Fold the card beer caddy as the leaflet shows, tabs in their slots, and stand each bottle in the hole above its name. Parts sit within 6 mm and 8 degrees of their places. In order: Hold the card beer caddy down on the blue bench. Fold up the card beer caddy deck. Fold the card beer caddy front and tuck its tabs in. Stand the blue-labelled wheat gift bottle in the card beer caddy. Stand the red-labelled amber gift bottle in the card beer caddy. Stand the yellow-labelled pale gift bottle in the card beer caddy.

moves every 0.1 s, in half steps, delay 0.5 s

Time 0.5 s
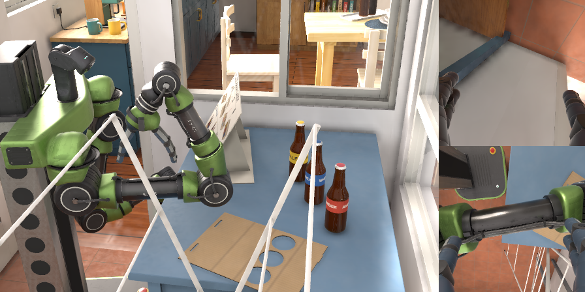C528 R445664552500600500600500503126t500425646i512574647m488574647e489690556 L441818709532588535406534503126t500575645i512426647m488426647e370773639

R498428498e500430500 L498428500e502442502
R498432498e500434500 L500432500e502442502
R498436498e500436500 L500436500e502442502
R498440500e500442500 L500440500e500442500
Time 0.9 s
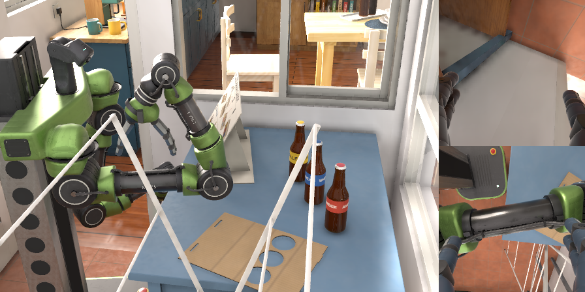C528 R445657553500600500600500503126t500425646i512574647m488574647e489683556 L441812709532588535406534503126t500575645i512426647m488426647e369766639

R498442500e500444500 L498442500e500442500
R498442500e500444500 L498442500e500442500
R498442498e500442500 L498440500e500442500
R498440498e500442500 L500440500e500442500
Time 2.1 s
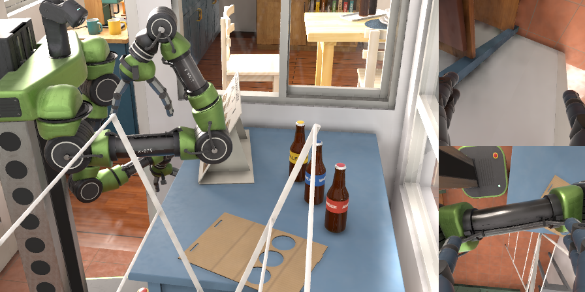C528 R445628553500600500600500503126t500425646i512574647m488574647e490653556 L441782709532588535406534503126t500575645i512426647m488426647e370738639

R496442501e500444500 L498442500e500442500
R496440501e500442500 L498440500e500442500
R498440498e500442500 L498442500e500442500
R498442498e500444500 L498442500e500442500
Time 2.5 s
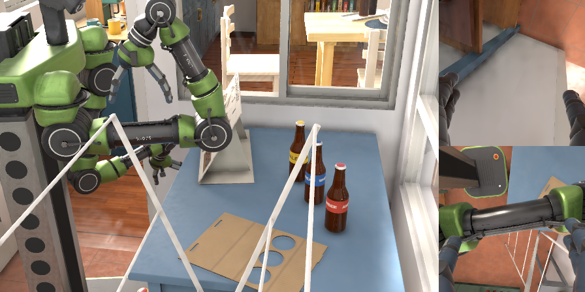C528 R445618552500600500600500503126t500425646i512574647m488574647e490644556 L441772709532588535406534503126t500575645i512426647m488426647e370729639

R498442498e500444500 L498440500e500442500
R498444498e500446500 L498442500e500442500
R498442500e500444500 L500440498e500442502
R498440500e500442500 L500440498e500442502
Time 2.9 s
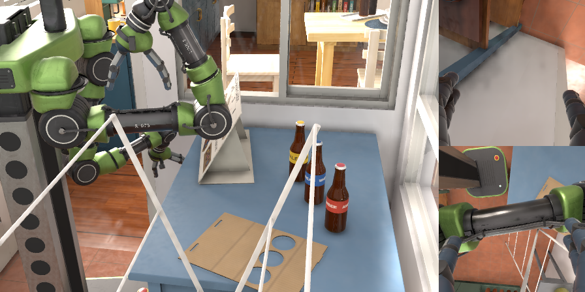C528 R445610553500600500600500503126t500425646i512574647m488574647e490635556 L441764709532588535406534503126t500575645i512426647m488426647e370720639

R498440500e500442500 L500440498e500442502
R498440498e500442500 L498440500e500442500
R498442498e500444500 L498442500e500442500
R498440498e500442500 L498440500e500442500
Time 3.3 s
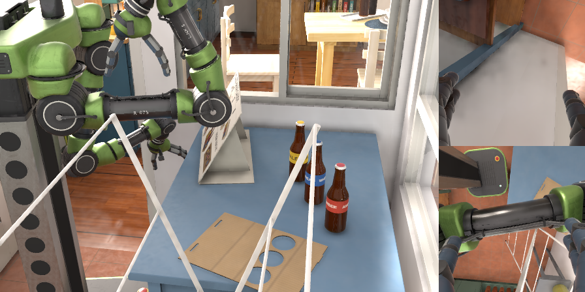C528 R445601552500600500600500503126t500425646i512574647m488574647e490626556 L441755709532588535406534503126t500575645i512426647m488426647e370711639

R496442499e500444500 L498442500e500442500
R496442499e500444500 L498442500e500442500
R496442501e500444500 L498442500e500442502
R498442500e500444500 L498442500e500442502
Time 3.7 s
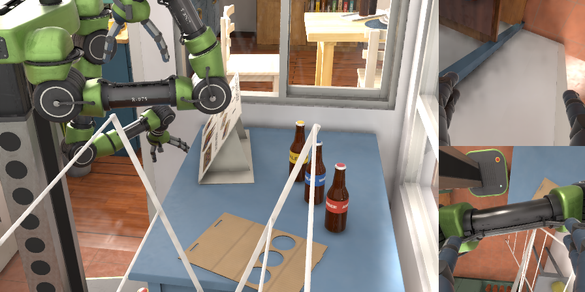C528 R445591553500600500600500503126t500425646i512574647m488574647e490617556 L441746709532588535406534503126t500575645i512426647m488426647e370702639

R498440500e500442500 L498440498e500442502
R498440498e500444500 L500440498e500442502
R498444498e500446500 L500444498e500442500
R498450498e500452500 L498450500e500442500
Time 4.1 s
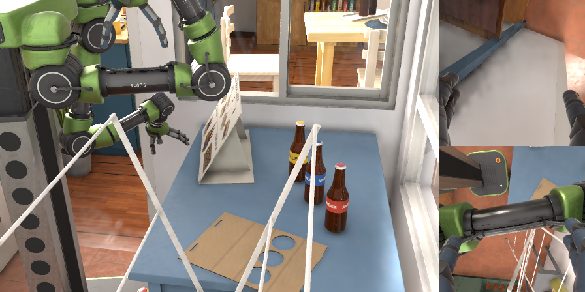C528 R445581553500600500600500503126t500425646i512574647m488574647e490608556 L441735709532588535406534503126t500575645i512426647m488426647e370692639

R498458498e500460500 L498458500e500446500
R496466499e500468500 L498466500e500458500
R496476499 L498474500e500470500
R496484501
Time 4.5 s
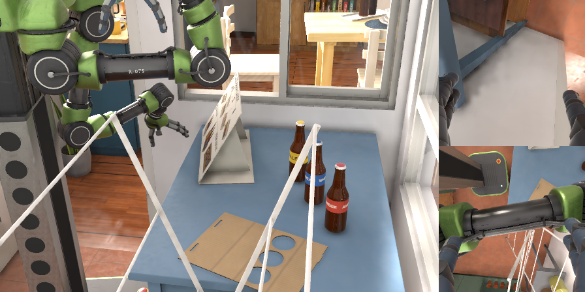C528 R445573553500600500600500503126t500425646i512574647m488574647e490598556 L441727709532588535406534503126t500575645i512426647m488426647e369683639

hold
hold
hold
R498498498
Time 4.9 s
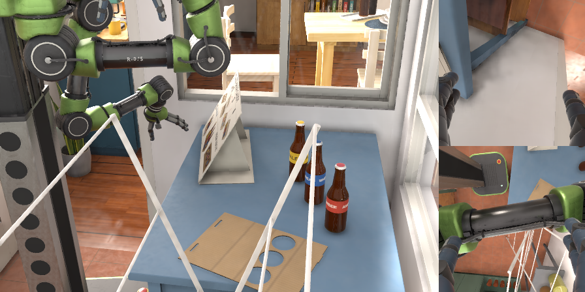C528 R445567552500600500600500503126t500425646i512574647m488574647e489593556 L441722709532588535406534503126t500575645i512426647m488426647e369676639

hold
hold
hold
hold
hold
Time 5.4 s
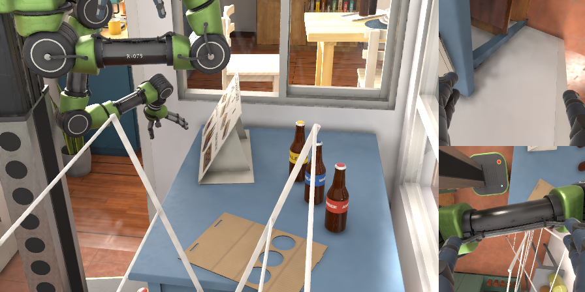C528 R445566553500600500600500503126t500425646i512574647m488574647e489592556 L441721709532588535406534503126t500575645i512426647m488426647e369675639

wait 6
R502498502502502510500t500505500i500495500m500495500 L504494497t500495500i500505500m500505500
R509498506503504524500t500512500i500488500m500488500 L508488498502502498500
R523498512506508548500t500511500i500489500m500489500 L520478498503504493500t500495500i500505500m500505500
R538498517506512568500t500511499i500490499m500490499 L530470496502506491500t500496500i500504500m500504500
R551500520510516586500t500511499i500490499m500490499 L546458495503508487500t500493502i500505501m500505501
R560504522511518594500t500511500i500489500m500489500 L557448490505508483500t500498500i500502500m500502500
R568508521514520595500t500512500i500488500m500488500 L568438482504510479500t500494501i500505501m500505501
R574510519516522595500t500513496i500487496m500487496 L573432470503512477500t500501499i500499499m500499499
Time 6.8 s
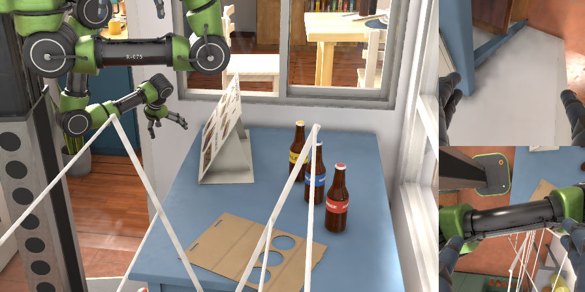C528 R446566553493600501600507502114t500434646i512565647m488565647e489596555 L442720709533587536406534504123t500570646i512431647m488431647e370675640

R579514516518522594500t500512492i500488492m500488492 L575434456503514475500t500496501i500503501m500503501
R585520515520526596500t500514485i500486485m500486485 L574438444501514475500t500503499i500498499m500498499
R590526512522528594500t500512488i500488488m500488488 L569444428499514474500
R596532509522530594500t500511493i500490493m500490493 L562450417495514475500
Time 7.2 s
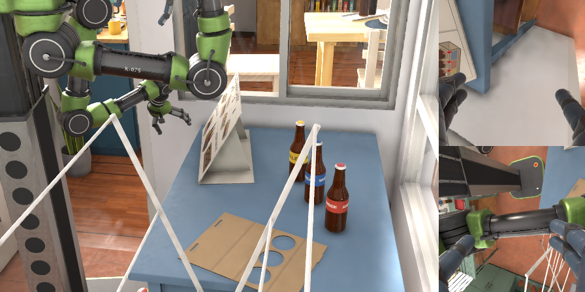C528 R453566556450586508586550496088t500447645i512552647m488552647e486614550 L450713708540584536409540508113t500565646i512435647m488435647e371676643

R603536505521532592500t500502500i500500499m500500499 L555456409493512475500
R607540502521534592500t500507497i500495498m500495498 L547462402491512475500
R612546499521536592500t500505498i500496499m500496499 L540468398489510476500
R617552494521538590500t500507496i500495498m500495498 L535472395487508478500
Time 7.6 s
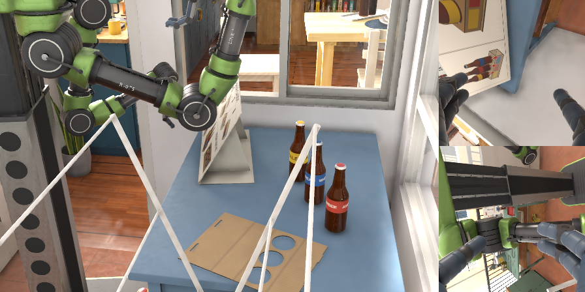C528 R467568560413542526543590495048t500467632i512531633m488531633e477633544 L463702699555577533417553515112t500565646i512436647m488436647e371676647

R622558489521540590500t500511495i500492497m500492497 L528476390484508481500
R627564484520542588500t500501500i500499500m500499500 L523478387482506481500
R632572478518546588500t500504500i500496500m500496500 L517480386480504484500
R635580474518546588500t500495503i500502502m500502502 L511484385478504484500
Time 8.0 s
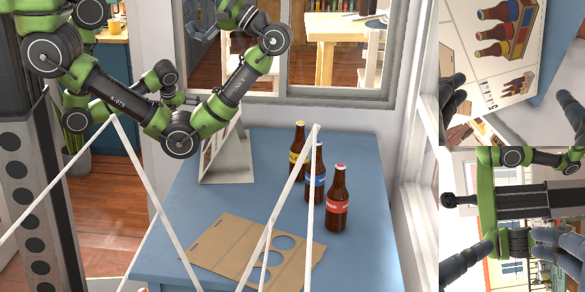C528 R484572561411492544493600504035t500475629i512526630m488526630e465649541 L472696684566570527425564518114t500566646i512435646m488435646e369676651

R636586467516548589500 L505486385477502486500
R637592463514548589500 L502488383475502489500
R637598459512548587500t500498501 L500488382474500491500
R636604455510548586500 L498490382472498494500
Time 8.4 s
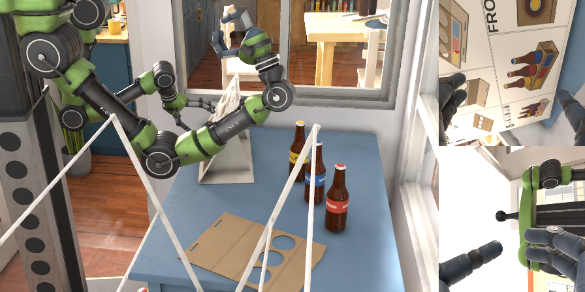C528 R502580559432453557455587518024t500480627i512522629m488522629e453660539 L476692669573565520432572515114t500566646i512435646m488435646e367676657

R631610452507546584500 L496494382471498496500
R626614449505544585500 L496496382471496498500
R618618447503544583500 L498498384472496502500
R611620444503544583500 L502498383473498506500
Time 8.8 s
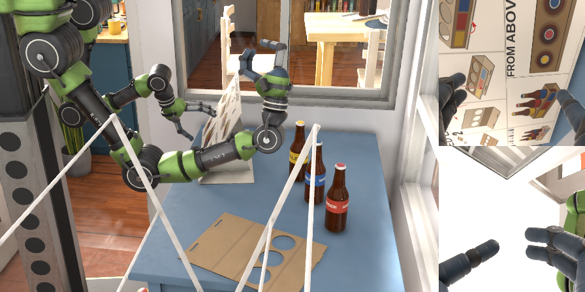C528 R525593554478425563427555541029t500477629i512523630m488523630e441668538 L477690650578562512437578506114t500566646i512435646m488435646e369676662

R603626444501542584500 L508502384471500508500
R596630443500542586500 L514504383473500510500
R586638443498540588500 L523508385474502514500
R574644444498538590500 L530510388477504515500
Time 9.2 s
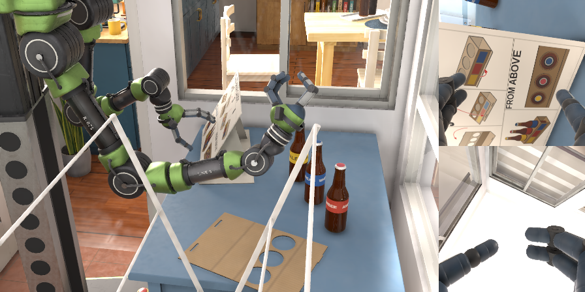C528 R547610546529424558423518561030t500476629i512523631m488523631e433671539 L477689631579561504439579493114t500566646i512435646m488435646e374677665

R560648447497538593500 L541514393479508517500
R545652452495536595500 L550518398479512519500
R526654458494534597500 L560522404481514518500
R509654465494532597500 L565524409482516520500
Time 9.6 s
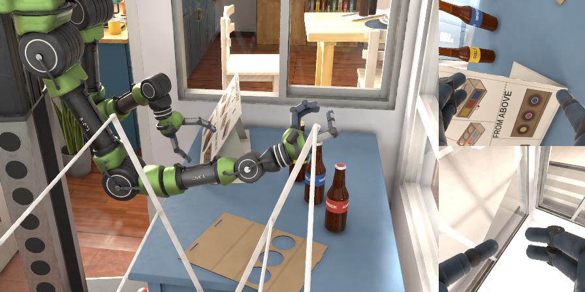C528 R565632537571447546438485577030t500476629i512523631m488523631e431673539 L478689613576564496436575481114t500566646i512435646m488435646e385679661

R486654472494530597500 L572528415484518520500
R469648480494528599500 L575530421484518522500
R447642489494526599500 L581534426482518522500
R430634496495524601500 L584536431480518523500
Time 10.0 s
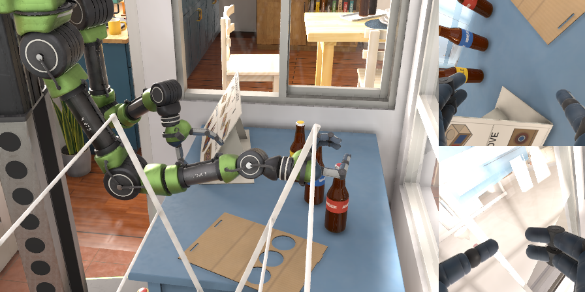C528 R576657528595490530469463587030t500476629i512523631m488523631e434671540 L485692595570570486429566476114t500566646i512435646m488435646e398679652

R411624504495522601500 L587540435480518523500
R396614511495520601500 L587540439478518523500
R381602519493518602500 L583540446480516523500
R374590522494516599500 L574538452480512521500
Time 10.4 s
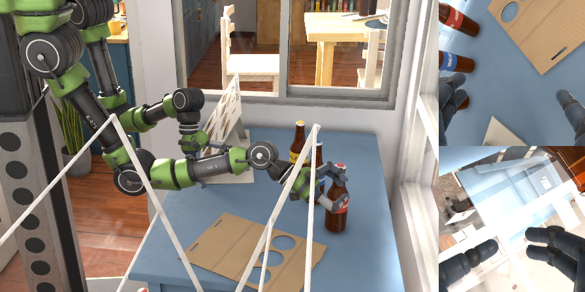C528 R574683523590540514505458591030t500476629i512523631m488523631e441668540 L496697581559576474420555478114t500566646i512435646m488435646e412676643

R375572526495514591500 L561534461483506518500
R386554524496512578500 L550528467486502513500
R410536521496508560500 L536518478491500508500
R436522515497506544500 L524512487
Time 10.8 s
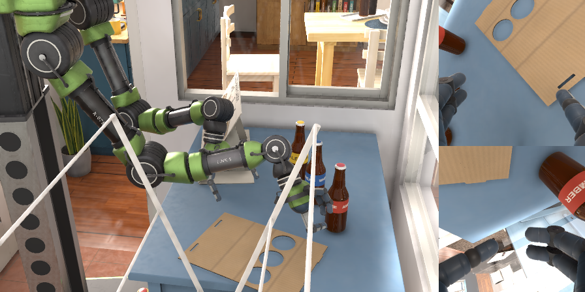C528 R560704523557582503535472589030t500476629i512523631m488523631e449663542 L510704570546579460411542481114t500566646i512435646m488435646e428670636

R461512508 L513506493
hold
hold
R496498503500500502500
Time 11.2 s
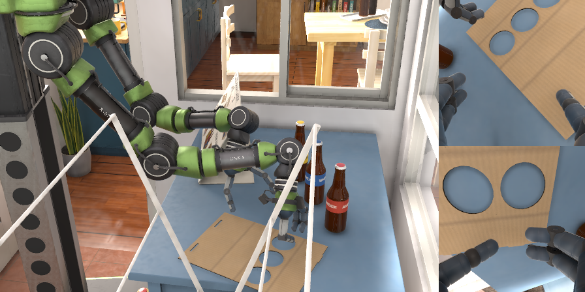C528 R541717526513599498550495586030t500476629i512523631m488523631e455658544 L520710563537580452407531481114t500566646i512435646m488435646e439663632

hold
hold
hold
hold
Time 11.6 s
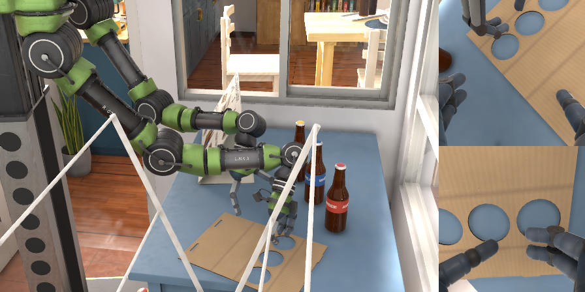C528 R534719528499600497552503585030t500476629i512523631m488523631e457657545 L522711561536579451407530481114t500566646i512435646m488435646e441662631

L496496501
R496496501 L495496503
hold
hold
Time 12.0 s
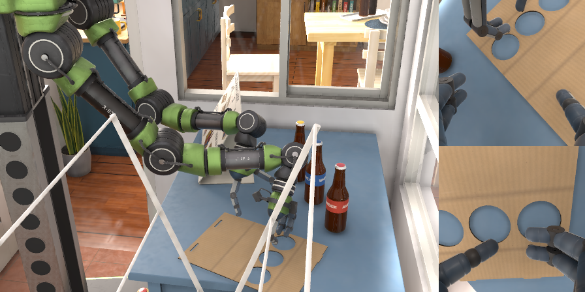C528 R534719528498600497552503585030t500476629i512523631m488523631e458657545 L522711561536579451407530481114t500566646i512435646m488435646e441662631

hold
hold
R500504502 L510502508t500506500i500494500m500494500
R502514502 L522510516500498498500
R504524501 L540520526501496496500
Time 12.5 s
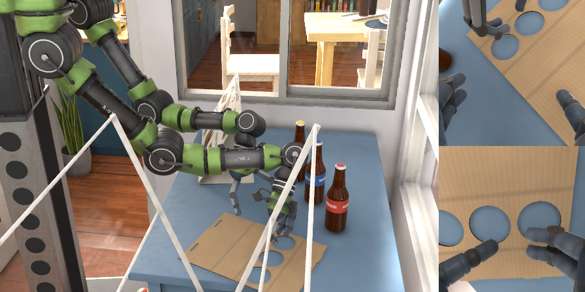C528 R534719528498600497552503585030t500476629i512523631m488523631e457657545 L522711561536579451407530481114t500566646i512435646m488435646e441662631

R504530501 L550530533503496493500
R497532505 L543532528
R489532508 L524534519503498495500
R486530509 L508532511
R489526506 L501534504
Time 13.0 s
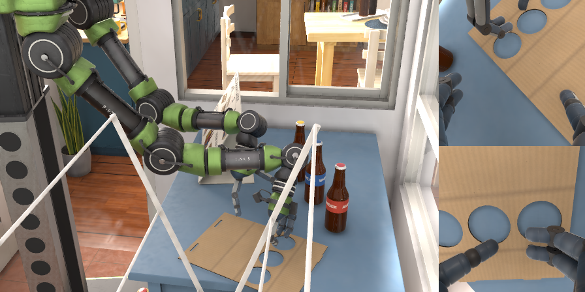C528 R534721528498600497552503585030t500476629i512523631m488523631e458656545 L525712563537579451407531480126t500572646i512429646m488429646e442661631

R493522504 L496532503
R496518503 L498526502
L496526503
hold
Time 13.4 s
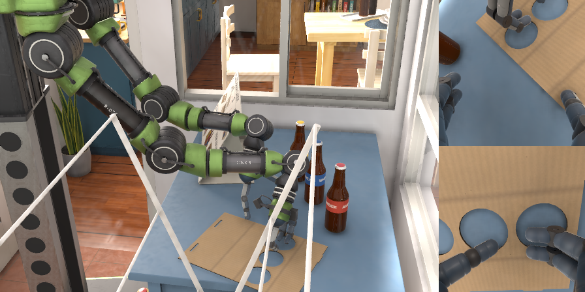C528 R534726528498600497552503585030t500476629i512523631m488523631e458656545 L531718566539579453408534479126t500572646i512429646m488429646e446659632

hold
hold
hold
L494522501
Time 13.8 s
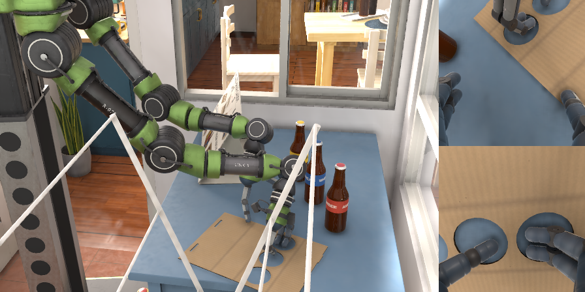C528 R533729529499600497552503585030t500476629i512523631m488523631e459655545 L531719567538579452408532479126t500572646i512429646m488429646e448658631

Lt500499500
R500500498
hold
hold
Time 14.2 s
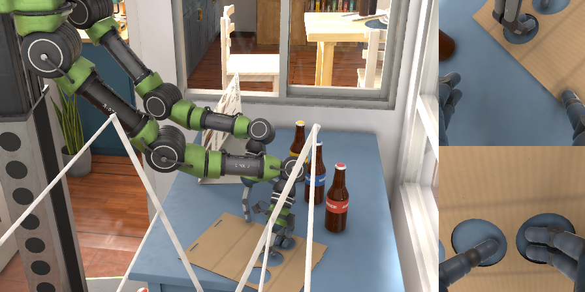C528 R533730529499600497552503585030t500476629i512523631m488523631e459655545 L531720567537579451407530479126t500572645i512429646m488429646e448657631

hold
Rt500504500i500496500m500496500 Lt500500501
Rt500505500i500495500m500495500
Rt500505500i500495500m500495500
Rt500505500i500495500m500495500
Rt500505500i500495500m500495500
Rt500505500i500495500m500495500
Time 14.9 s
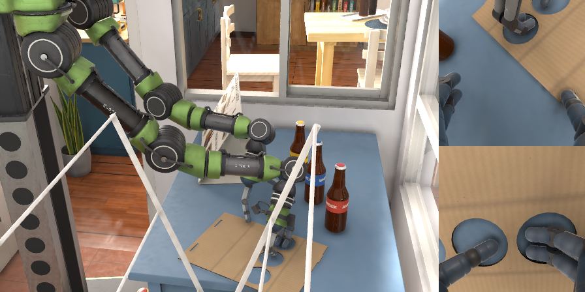C528 R533730529498600497552503585028t500477629i512522631m488522631e459655545 L531720567537579451407530479126t500572645i512429646m488429646e449657631

Rt500505500i500499500m500495500
Rt500505500m500500499
Rt500505500i500501500m500501500
Rt500505500
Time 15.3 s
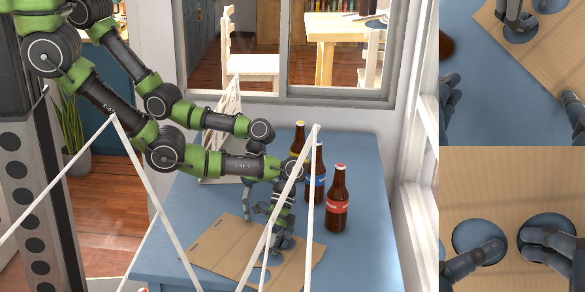C528 R533730529499600497552503585015t500484629i512516631m488516631e459655545 L531720567537579451407530479126t500572646i512429646m488429646e449657631

Rt500505500
R500500500t500502498i500496499m500497499
Rt500502497i500495498m500496498
Rt500504497i500494498m500494498
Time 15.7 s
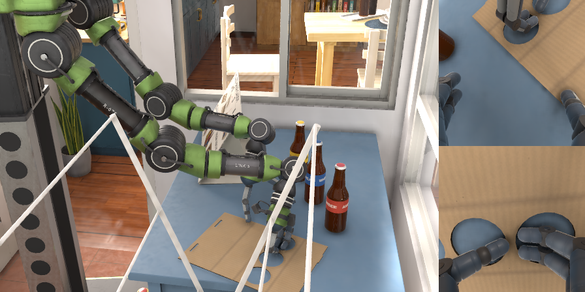C528 R533730529498600497552503585008t500490629i512516631m488515631e459655545 L531720567537579451407530479126t500572646i512429646m488429646e449657631

Ri500494498
Rt500506497m500495498
Ri500494497m500494497
Rt500507496
Ri500493497
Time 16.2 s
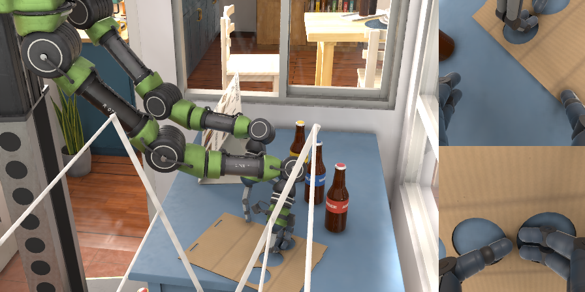C528 R533730529498600497552503585007t500491629i512516631m488515631e459655545 L531720567537579451407530479126t500572646i512429646m488429646e449657631

R500498500497500496500 L494522501504498491500
R498490500494500491500t500508495i500492496m500493496 L495522503504496491500t500500499
R498482500490500484500 L495522503505494493500
R496474501487500476500t500509494i500491496m500492496 L495522505503490493500
R493466504481502469500 L493522506503490493500
R491458504475502460500 L493522508503488493500t500499501
R485450507472502453500 L493522506503490493500
R480444510469500447500 L493522506503490493500
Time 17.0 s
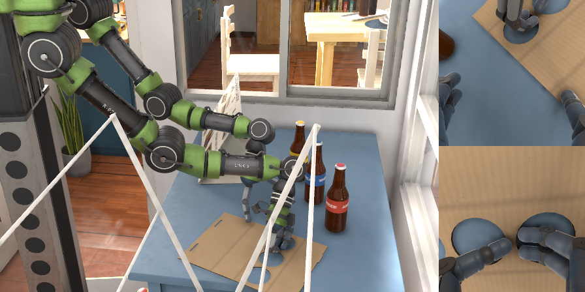C528 R533729529501600496552503585007t500491629i512515631m488514631e456657546 L531720567537579452407530478126t500572645i512429646m488429646e448657631

R474440514466500446500 L493522506503492493500t500499501
R471440516466500444500 L495522503
R465442520465500442500 Lt500499501
R462444522465500442500
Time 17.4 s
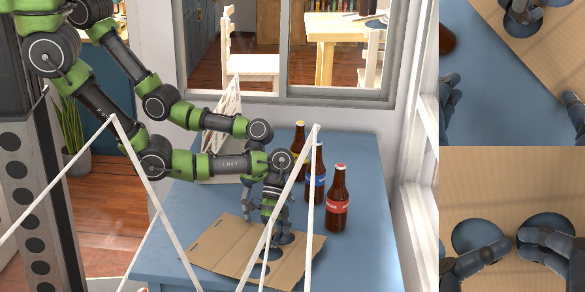C528 R533724529518597485553503585006t500491629i512515631m488514631e444666548 L531720568538580453408529473126t500572645i512429646m488429646e447658632

R458448525465500442500
R455454528465500442500
R451456529465500442500
R449462529465500442500 Lt500498501
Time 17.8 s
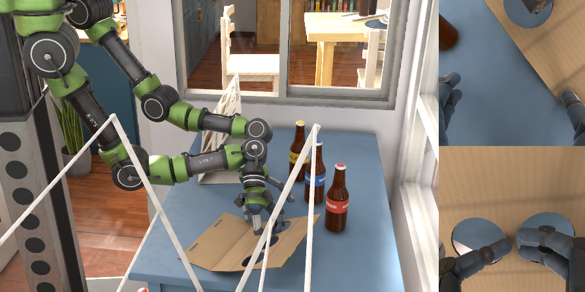C528 R529714531548581466554503584006t500491629i512515632m488514631e427674550 L531720568539580454409527470126t500573645i512429646m488429646e446659633

R447468531467500441500
R445474532467500441500
R449482531471500447500t500510494i500492495m500490494 Lt500497502
R458488525475498458500
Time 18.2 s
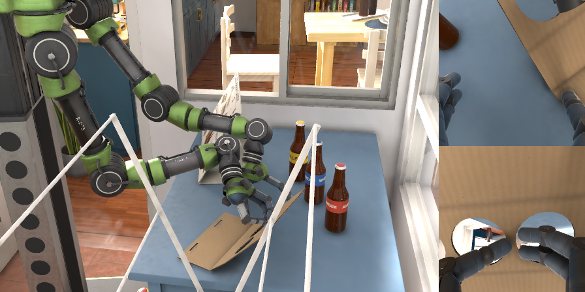C528 R524707534567558454555502584006t500491629i512515632m488514631e411678550 L531720568539580454409527470126t500573645i512429646m488429646e446659633

R471492518484498471500
hold
R491496504496500493500 Lt500496501
hold
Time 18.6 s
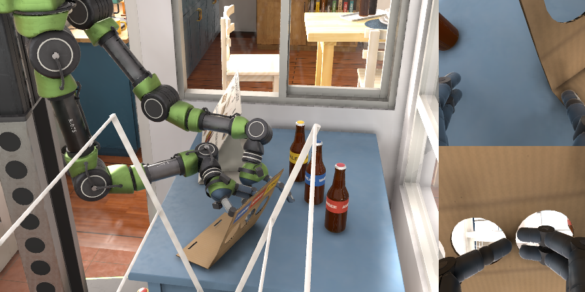C528 R515701540581521446555501583006t500491629i512514631m488515632e402679548 L531720568539579454409527469126t500574645i512429646m488429646e446659633

Lt500495501
Lt500495502
Rt500507496i500494497m500492496
R498490502504498507500t500502499i500498499m500497499 Lt500495502
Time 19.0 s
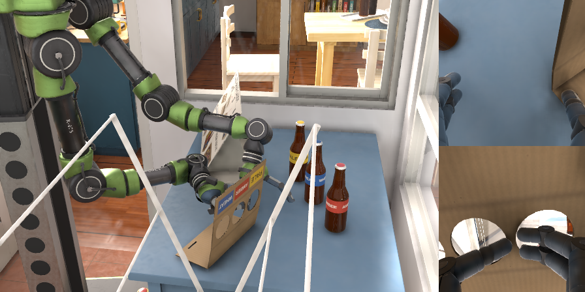C528 R512700542583507445555501584006t500491629i512514631m488515632e400679547 L531720568539580454409527469126t500574646i512429646m488429646e446659633

R498478502506496517500t500499500i500501500m500501500
R507458503506492538500t500498500i500503500m500502500 Lt500494502
R520444498506488556500t500491500i500507500m500506499
R547434488502482569500t500483500i500514500m500513499
R569430477499476576500t500477502i500520505m500519505
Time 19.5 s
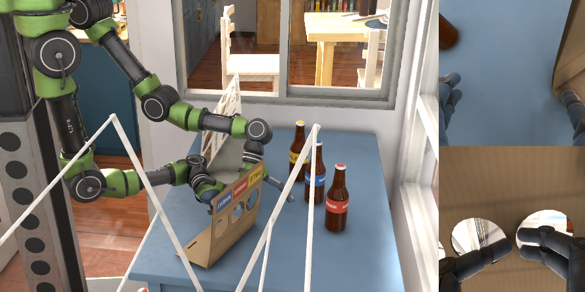C528 R511700542583506445555501583006t500492629i512514631m488515632e400679547 L531720568539579453409527469126t500573645i512429646m488429646e446659633

R585428468496472578500t500474513i500520514m500520514
R593430464494470579500t500474515i500522513m500522513
R598436459492468577500
R603446456492464577500t500489505i500510503m500510503
